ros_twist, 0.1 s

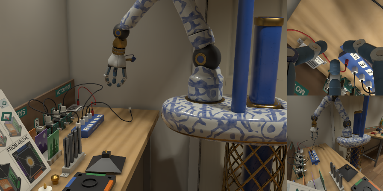R 487 -174 167, 18 -14 -97, -26 95 -18, 29, tips 0 -22 147, 19 11 146, -20 11 147. Base. Camera 66 1374 510, 17 -95 -25, -98 -18 0

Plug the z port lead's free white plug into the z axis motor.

twist: {linear: {x: -0.118, y: -0.043, z: -0.094}, angular: {x: -0.81, y: -0.15, z: 0.18}}
gripper: {position: 0.029}
thumb: {thumb_x: 0.000, thumb_y: 0.000, thumb_z: 0.000}
index: {index_x: 0.000, index_y: 0.000, index_z: 0.000}
middle: {middle_x: 0.000, middle_y: 0.000, middle_z: 0.000}
cmd_vel: {linear: {x: 0.000, y: 0.000}, angular: {z: 0.00}}
